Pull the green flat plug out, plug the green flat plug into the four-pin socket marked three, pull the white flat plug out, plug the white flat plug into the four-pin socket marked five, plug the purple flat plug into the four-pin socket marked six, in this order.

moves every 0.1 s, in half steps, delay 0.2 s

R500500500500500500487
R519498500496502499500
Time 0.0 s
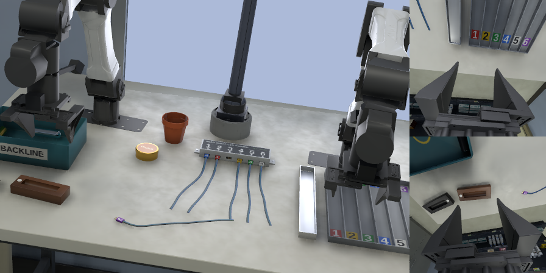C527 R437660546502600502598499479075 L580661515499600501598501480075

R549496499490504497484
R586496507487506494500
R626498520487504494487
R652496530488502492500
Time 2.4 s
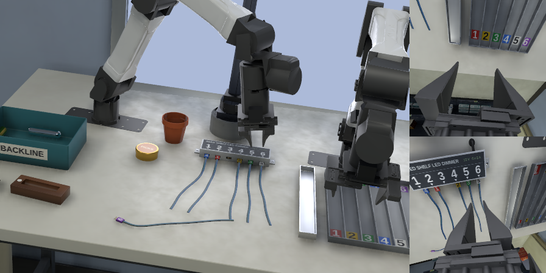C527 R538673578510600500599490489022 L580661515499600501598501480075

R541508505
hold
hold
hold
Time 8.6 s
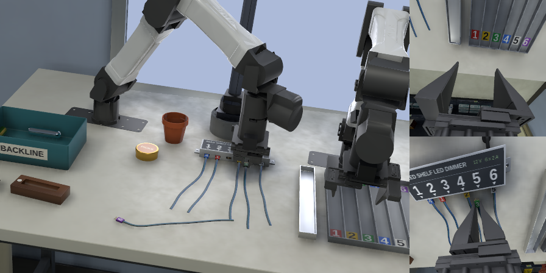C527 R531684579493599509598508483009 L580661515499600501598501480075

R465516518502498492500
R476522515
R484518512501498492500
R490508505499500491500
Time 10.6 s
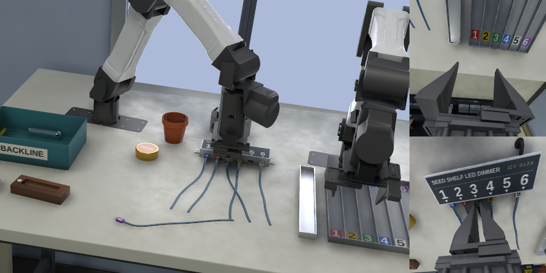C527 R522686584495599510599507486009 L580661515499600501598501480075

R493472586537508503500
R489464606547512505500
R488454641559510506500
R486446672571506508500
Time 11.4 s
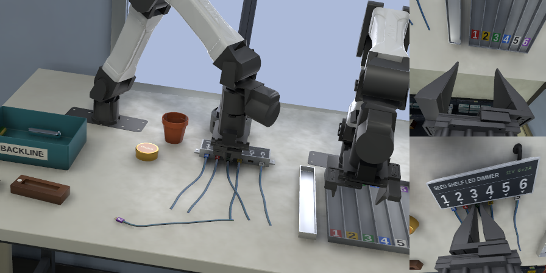C527 R521686587492599512598510483009 L580661515499600501598501480075

R491446659568502505500
R494460628556500503500
R499472594542500501500
R502480572534500500500
R502486551523500499500
R504490533515500499500
R506494514507500498500
R509496490497502497500
R511498472489502494512
R511498480491502495500
R506496494497500497500
R506496500
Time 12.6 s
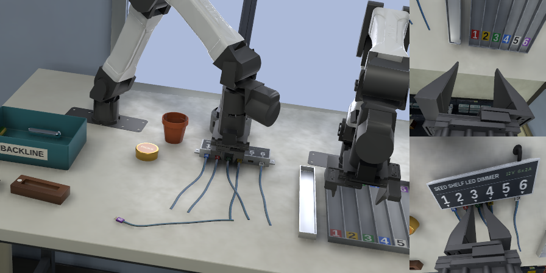C527 R522686586494599511598508482021 L580661515499600501598501480075

R506496502501500498500
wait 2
R498470493
R497450489
R516448490502502501500
R542454493503504499500
R561470493
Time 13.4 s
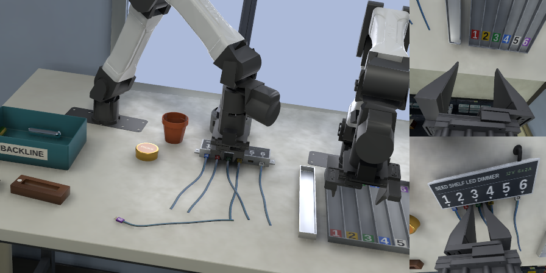C527 R522685586493599512598509482021 L580661515499600501598501480075

R572492498504502501500
R572510504507502504500
R569516508507502504500
R566514505504502501500
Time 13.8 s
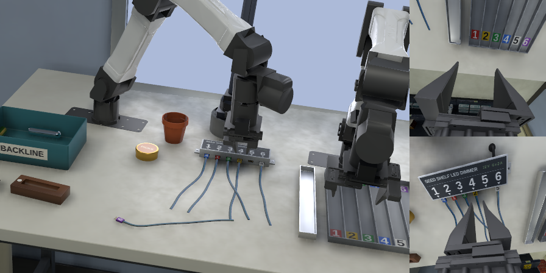C527 R530679582497600509598505482021 L580661515499600501598501480075

R560514503503502499500
R549526503
R537540510504502501500
R520550517507502504500
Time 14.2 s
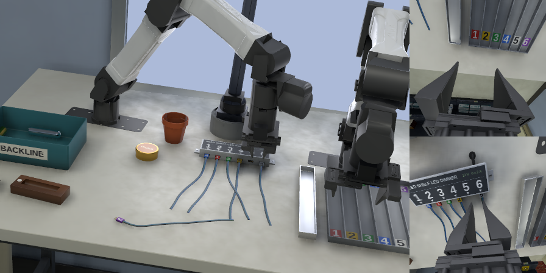C527 R539681582497600509598505482021 L580661515499600501598501480075

R508552520508502507500
R506544519
R503538518507502504500
hold
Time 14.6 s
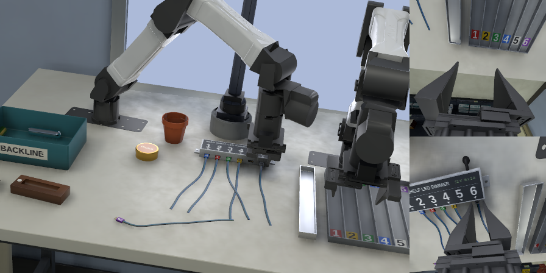C527 R541685583495599510598507482021 L580661515499600501598501480075

R501530517
hold
hold
hold
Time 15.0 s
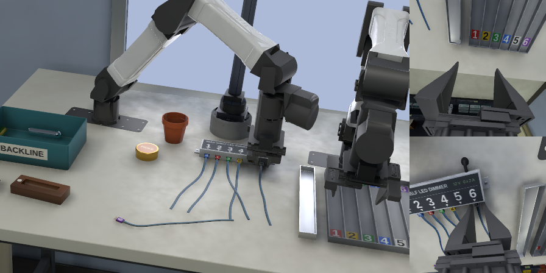C527 R541687583494599510598507482021 L580661515499600501598501480075

hold
R499524516507500504500
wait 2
R498508514508498502500
R494494511506496500495
R494490511506494500500
R494490511506494500484
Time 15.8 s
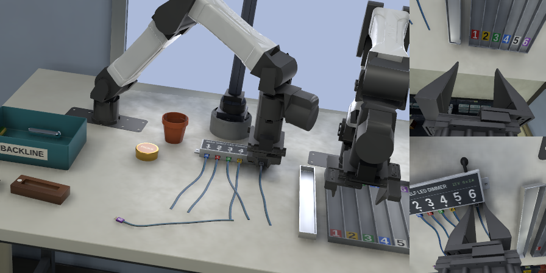C527 R541687583494599510598507482021 L580661515499600501598501480075

hold
hold
hold
hold
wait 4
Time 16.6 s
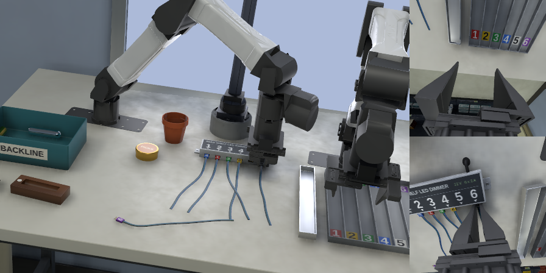C527 R540687583494599510598508483009 L580661515499600501598501480075

R498504466492500499500
R497512423477504499500
R497514394466506500500
R495514372458508499500
R493514372
R492514382462506500500
R494512435482502503500
R498510506507494504500
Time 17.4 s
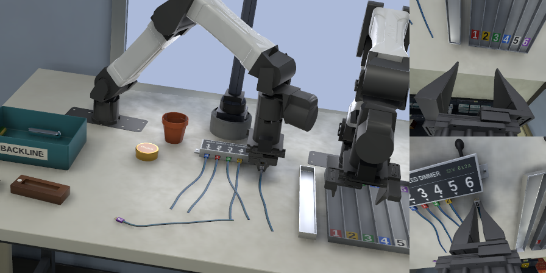C527 R540687574495600501598505479009 L580661515499600501598501480075

R500508551523490505500
R500506571534490507500
R502506570532490504500
R505504556
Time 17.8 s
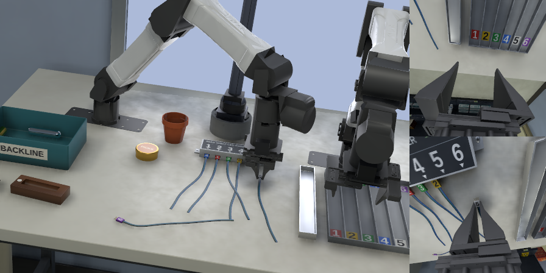C527 R539687570494600499597506478009 L580661515499600501598501480075

hold
hold
hold
R498494506502498494500
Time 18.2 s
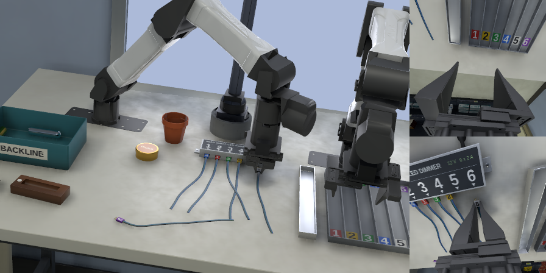C527 R539687577493599508598509481009 L580661515499600501598501480075

R490482499499498491500
R480480502497498491500
R473478506496496492500
R478472510497496491500
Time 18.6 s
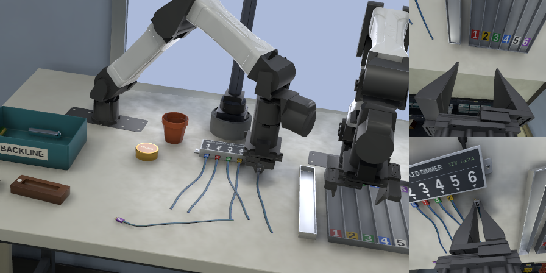C527 R538688577493599509598509482009 L580661515499600501598501480075

R483474513499498489500
R490480511501498490500
R492486512503500490500
hold
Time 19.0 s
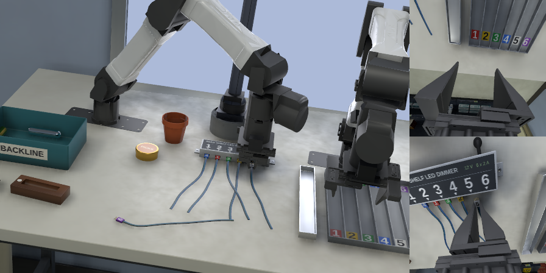C527 R534686579493599509598508483009 L580661515499600501598501480075

hold
hold
R503482497
hold
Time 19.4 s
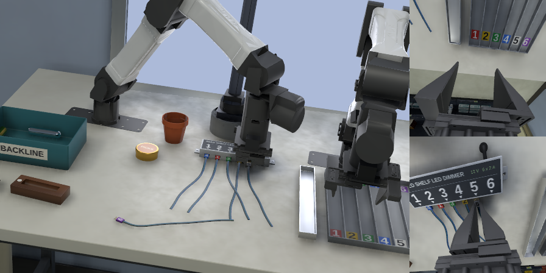C527 R533687581494599511598508483009 L580661515499600501598501480075

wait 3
R510488509499496496500
R514494521501492498500
R516494535504490499500
R513492544509492499500
R509484557517496499500
R504478573528500499500
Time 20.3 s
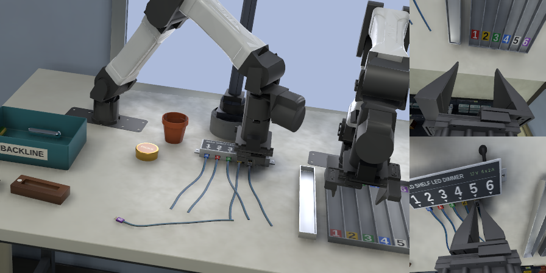C527 R534687583493599510598508485009 L580661515499600501598501480075

R500470590536504499500
R499460613547508498500
R498452649558506502500
R498442680570502504500
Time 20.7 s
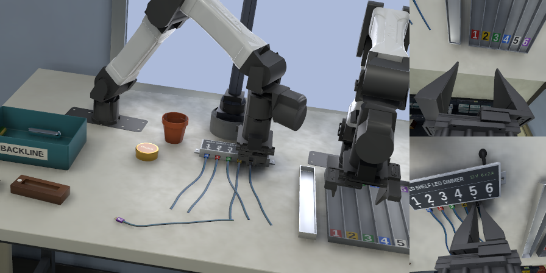C527 R534687583492599511598509485009 L580661515499600501598501480075

R499440685572500504500
hold
R500440675
hold
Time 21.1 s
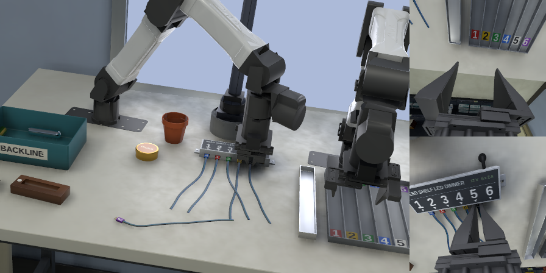C527 R533687585492599513598510483009 L580661515499600501598501480075

R501444666566498503500
R501458633554498501500
R503474594540498500500
R506484554523500499500
R509494518508500496500
R509498490497502497500
R511500472489502494512
R509498480493502496500
R506496494497500497500
R506496502501500498500
hold
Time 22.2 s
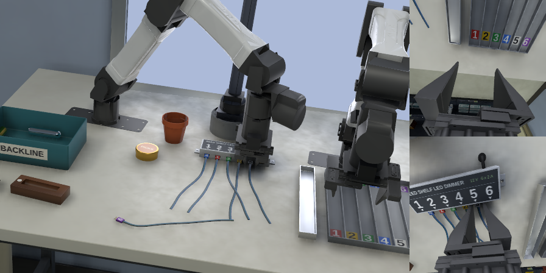C527 R534687584494599511598508482021 L580661515499600501598501480075

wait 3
R498466493501494496500
R492438485500488494500
R486412470499480489500
R479396453497472484500
R449408437497464482500
R416426429500454481507
R398438419500446481500
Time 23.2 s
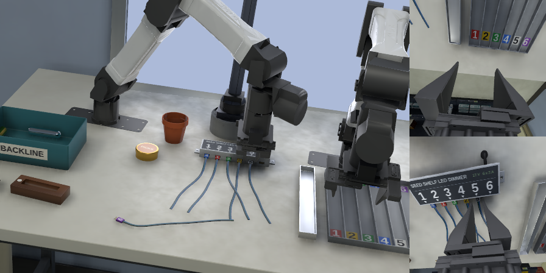C527 R534682581494599511599507487021 L580661515499600501598501480075

R390448410498440480500
R389474407499434483500
R391498408501430485500
R396504405499428485500
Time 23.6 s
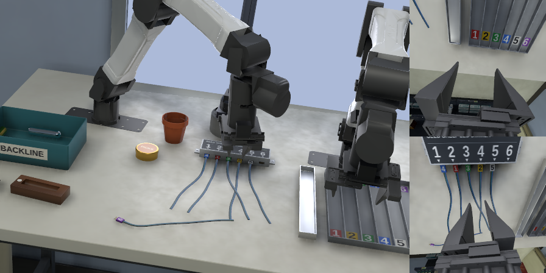C527 R523674569499600510600500503028 L580661515499600501598501480075

R397506403495428484500
R396506405497428484500
R392506406497430484500
R392510404497430484500
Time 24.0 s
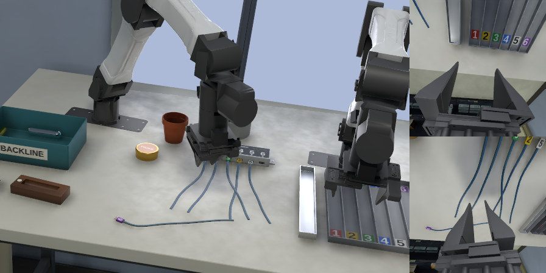C527 R507674557502600509596496528028 L580661515499600501598501480075

R393514402495430484500
R398522400492432485500
R407528398488434486500
R416532408489438488500
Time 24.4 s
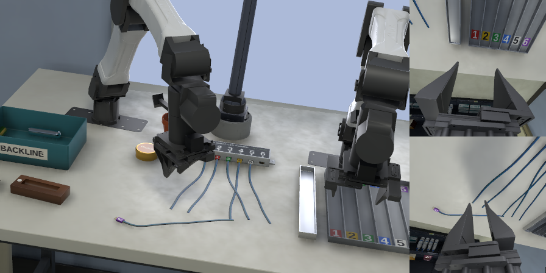C527 R492674544505600507585492551028 L580661515499600501598501480075

R428534416489444490500
R441532424489450490500
R450528433490458492500
R463524446492468493500
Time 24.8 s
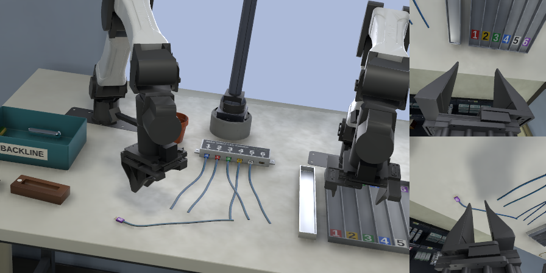C527 R478676532508600505570491570028 L580661515499600501598501480075

R472518455
R486516466496484494500
hold
hold
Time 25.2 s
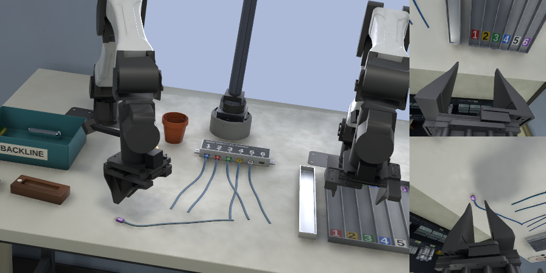C527 R471679525509600503559493580028 L580661515499600501598501480075

R501512485
hold
hold
hold
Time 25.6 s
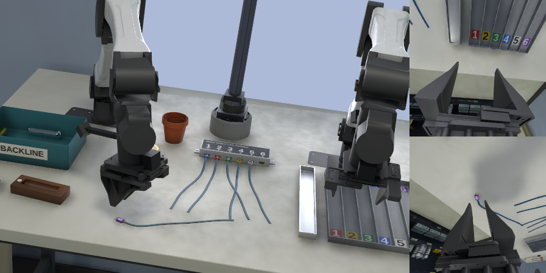C527 R470679524509600502556493583028 L580661515499600501598501480075

hold
R511528493501494496500
R520542498503490497500
R524554497505490497500
R527562496505490497500
R523566499507490498500
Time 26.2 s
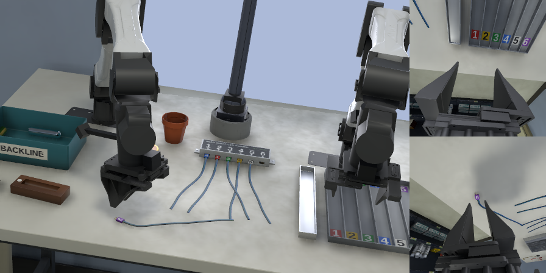C527 R471679524509600502555493583028 L580661515499600501598501480075

R523564501
R518556502
R516550503
R513544504507494498500
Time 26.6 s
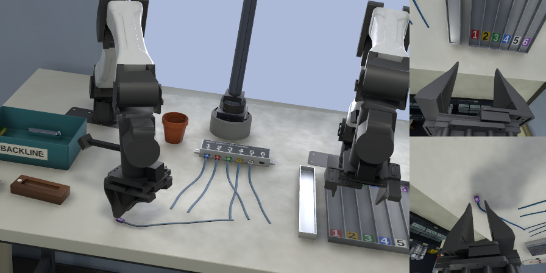C527 R473685523509600503553493585028 L580661515499600501598501480075

R513542506
hold
hold
hold
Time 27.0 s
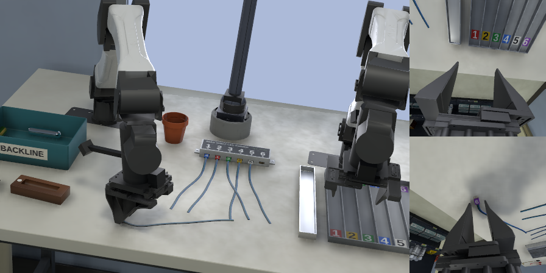C527 R473687522509600503552492585028 L580661515499600501598501480075

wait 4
R508512501501504498496
R508504496498508499492
R506514502502510501500
R504528508506510502500
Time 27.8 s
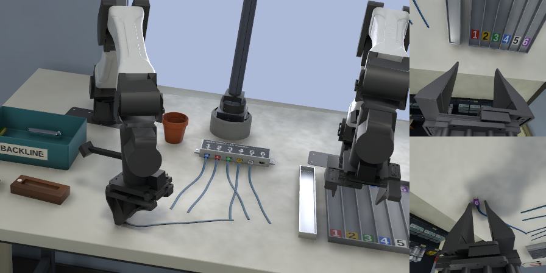C527 R473688522509600503552493585024 L580661515499600501598501480075

R503532509508508501500
hold
R503532509508504501500
R503532509508504501496
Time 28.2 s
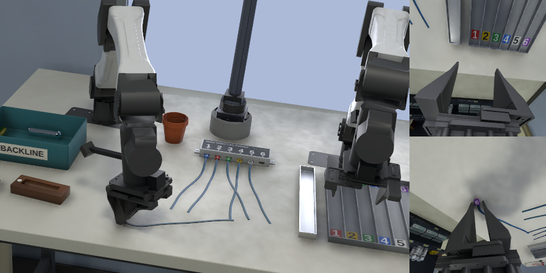C527 R473688522509600502554493584020 L580661515499600501598501480075

hold
R503532509508504501496
hold
hold
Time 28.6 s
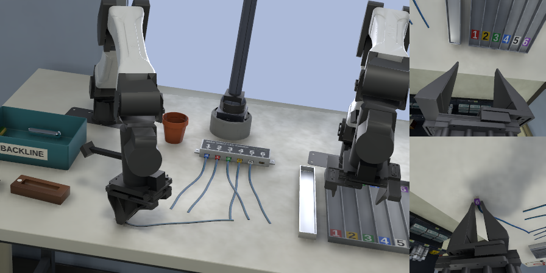C527 R473688522509600502555493583016 L580661515499600501598501480075

hold
R505532512508502501487
hold
hold
hold
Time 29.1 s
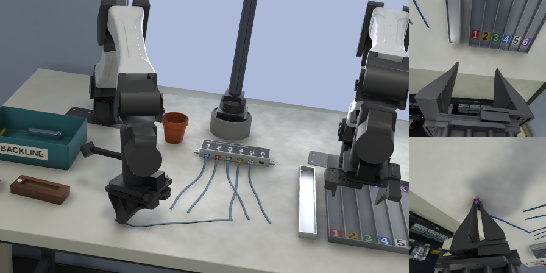C527 R473688522509600502555494583009 L580661515499600501598501480075

R496506513509510505500
R491478514510516508500
R497452516506520508500
R506428513499522508500
R518414510494522506500
R531406514490524505500
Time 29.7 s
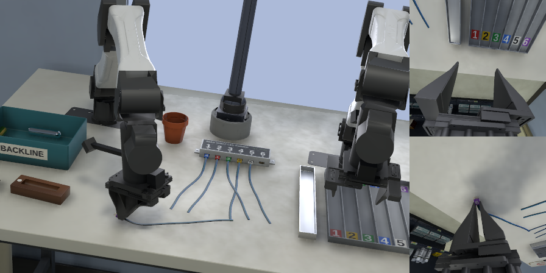C527 R473685522507600503559493581009 L580661515499600501598501480075

R555406537491530508500
R581410560493540508500
R604416576492550510500
R620428583491556508500
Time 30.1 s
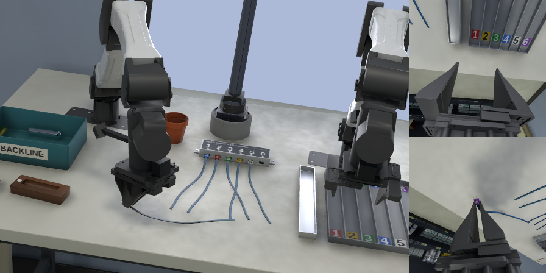C527 R476679525505600502566495575009 L580661515499600501598501480075

R625444581489562507500
R627460577488566505500
R621472579488570505500
R621484581490570505500
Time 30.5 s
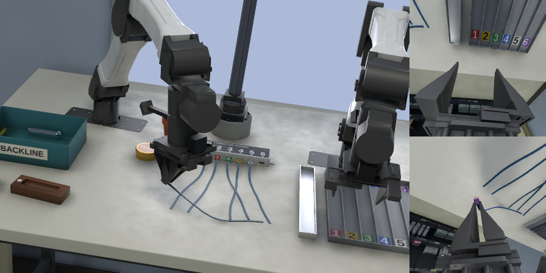C527 R494671535503600498579499562009 L580661515499600501598501480075

R621498581490570505500
R623512580490570505500
R624530578489570507500
R625546576489570507500
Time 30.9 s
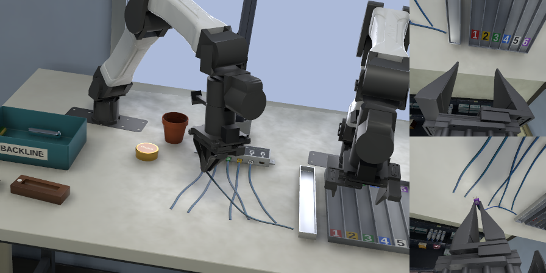C527 R511670546500600496592502540009 L580661515499600501598501480075

R621556573488570505500
R616560571489568503500
R600544568487564496500
R578522565484558491500
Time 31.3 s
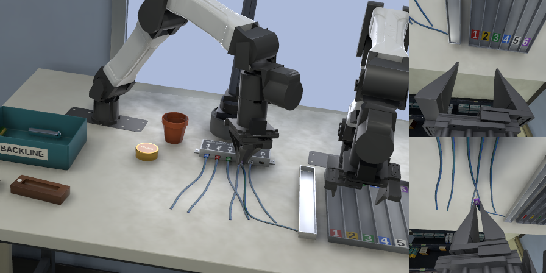C527 R529672558497600492599504516009 L580661515499600501598501480075

R549514562486550491500
R526508557487542494500
R515492545486532491500
R511484531486524491500
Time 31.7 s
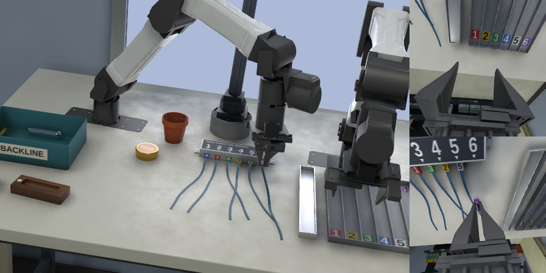C527 R539680570495599490600504495009 L580661515499600501598501480075

R510482516
R509486505
hold
hold
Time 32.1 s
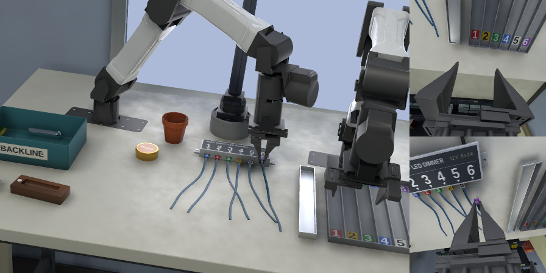C527 R539680575495599488599503485009 L580661515499600501598501480075

hold
hold
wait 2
R500512506497502503500
R498536512499502508500
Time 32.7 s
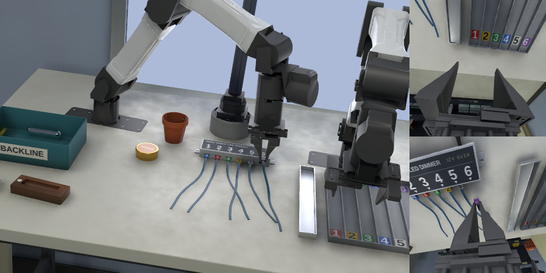C527 R540680575496599487598502483009 L580661515499600501598501480075

R496550518501502511500
R495558523502502513500
R492560525
R491558522502502513500
R492550518501500511500
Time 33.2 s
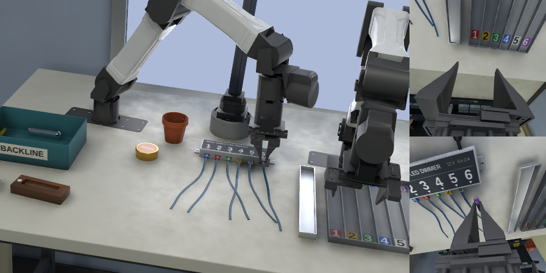C527 R540682577494599487598503483009 L580661515499600501598501480075

R496540513499500510500
hold
R496530507
hold
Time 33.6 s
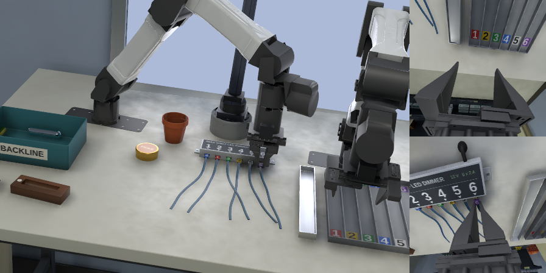C527 R539686579491599489598507483009 L580661515499600501598501480075

R494526504500502506500
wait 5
R497510503501496503500
R499500502500492500500
R504496508500490500500
R508496515500488500500
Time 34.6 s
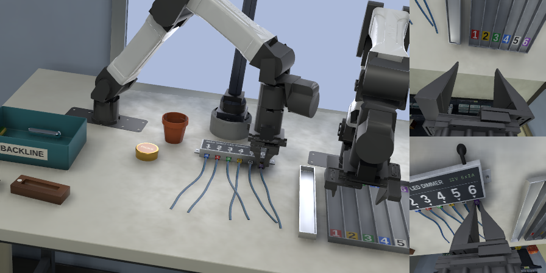C527 R540687579490599488598507483009 L580661515499600501598501480075

R510496526504488499500
R510496541508488501500
R502492559516492501500
R497488581526494504500
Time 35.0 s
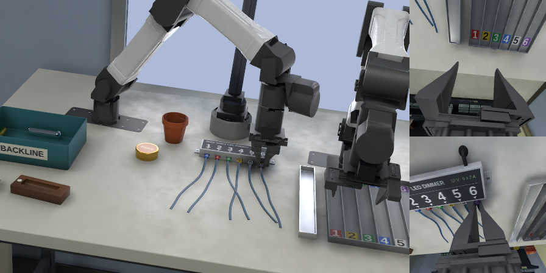C527 R540687580491599488599508485009 L580661515499600501598501480075

R491482604534496505500
R488478628542498507500
R487474658554498507500
R485468682565496508500
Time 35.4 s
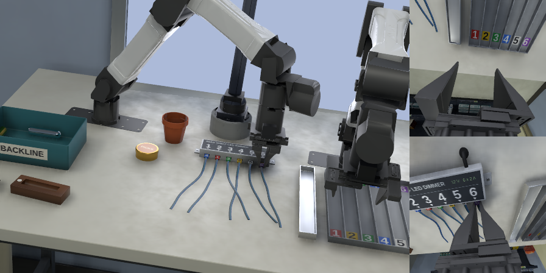C527 R539687581490599489599509486009 L580661515499600501598501480075

R488468687567494507500
R488468685567494507500
hold
hold
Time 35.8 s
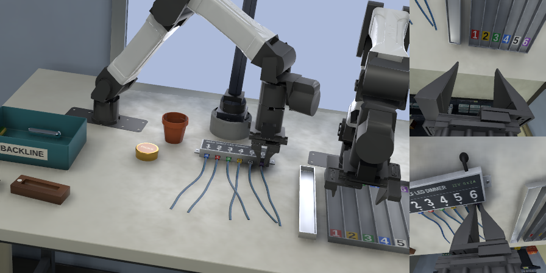C527 R539687583488599490598510484009 L580661515499600501598501480075

R496480635552494502500
R505490596538494500500
R507494555521496499500
R509496518508498496500
R508498488495500496500
R505496470489502496512
R505496478490500497500
R502496492496500499500
R502496501501498498500
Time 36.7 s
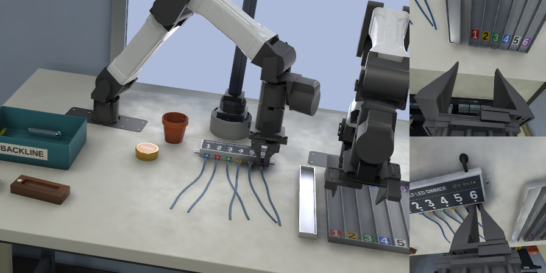C527 R540687582490599489598508483017 L580661515499600501598501480075

R503496503
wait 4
R497470495
R492442487501496496500
R490416480500494494500
R486396472499494489500
R457398469
